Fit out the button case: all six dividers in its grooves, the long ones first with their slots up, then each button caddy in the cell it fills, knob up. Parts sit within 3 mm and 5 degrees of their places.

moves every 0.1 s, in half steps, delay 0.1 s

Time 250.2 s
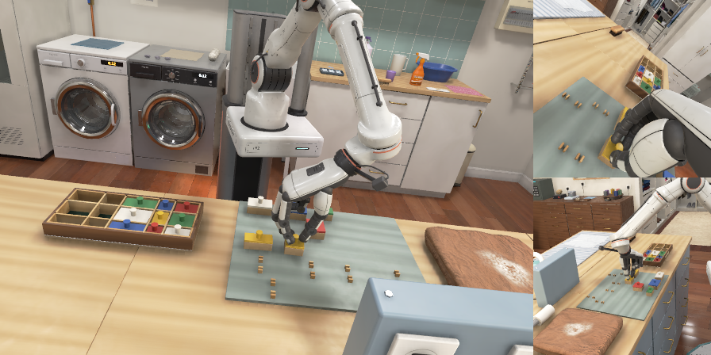C528 R534629424500600499400500501009t521551677i534580678m509581678r486557594l469555585e535504506

Rt501506499i500499500m500498499r500500499l501500499
Rt501513496i499497498m499494497r500501496l501501497
Rt502519494i499494497m499491496r500500496l501501496
Rt502519493i498493497r500500496l501501496
R497492503t502517494r500500496l501501496
R497472501i498493498m500491497r500500496
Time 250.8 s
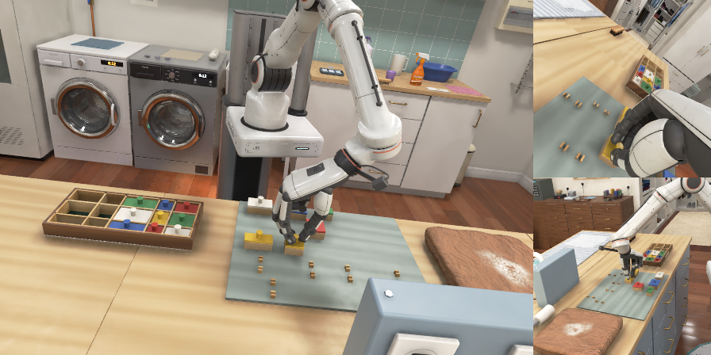C528 R534629424501600499400501501004t521555676i533581678m509580677r486557589l470557580e535504506

R490448503t501515495r500501496l500501497
R481430506i499492497r500501496l500501497
R455436512
R424460517m499492496r500501496l500501497
R399482521
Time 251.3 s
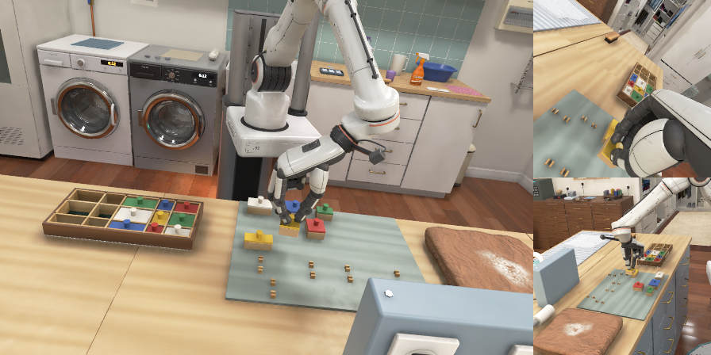C528 R522615426501600499400501501004t522554676i534580677m509579678r486558582l469558575e529496514

R394492524500498500500r499501497l500501497
R393496526
R393498526r499502498
R396500525499500502500
R396500525
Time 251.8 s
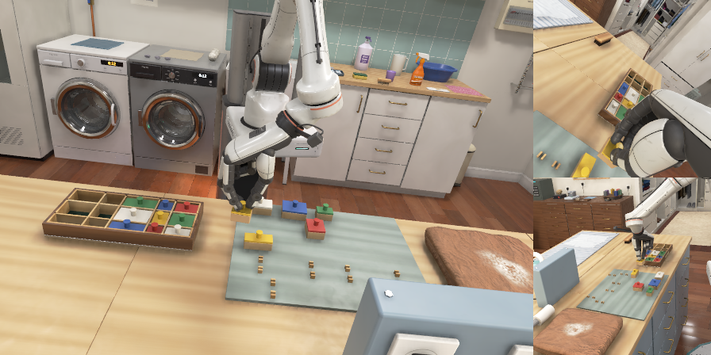C528 R495614431502600499400502500004t522554676i534580677m508579678r485560580l469559572e517490522

R393498526
R391498525499498502500
R393498526
R395498526
R396498525499500504500
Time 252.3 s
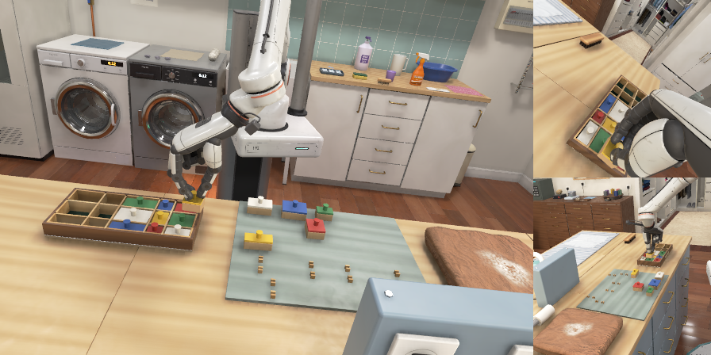C528 R463614438502600499400502498004t522554676i534580677m508579678r485560580l469559572e508488527

R394500524
R396498525
R394498524497500501500
R396498523
R400498524499498504500
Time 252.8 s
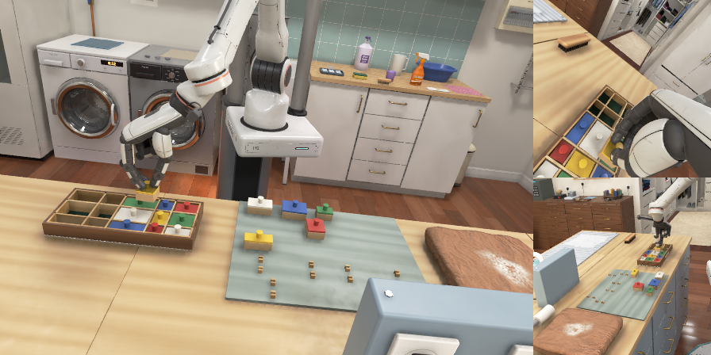C528 R435614444503600498400503497004t522554676i534580677m508579678r485560580l469559572e500488528

R412504520
R426512516
R449520512
R472526507
R490522503t499515495r500501499
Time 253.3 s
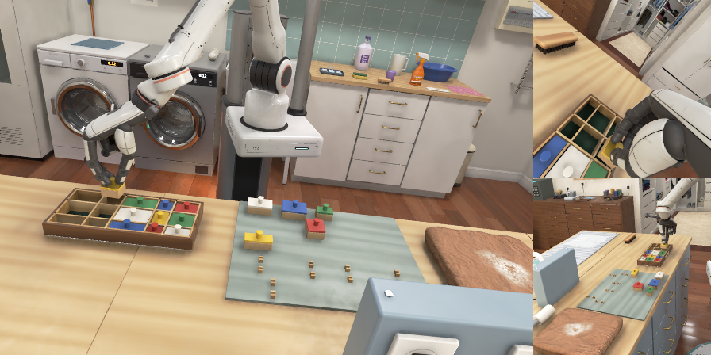C528 R420619447502600498400502497004t522554676i534580677m508579678r485560580l469559572e492491526

hold
R502500501
hold
hold
hold
hold
